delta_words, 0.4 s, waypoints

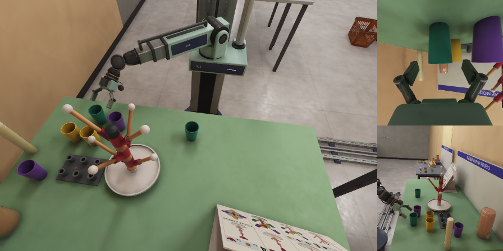R -432 717 630, -39 54 -74, 88 0 -47, 94. Base. Camera 815, 2 82 58, 100 -2 0

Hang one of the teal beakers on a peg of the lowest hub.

R left 21 down 44 near 40 tipaway 0 B500500500
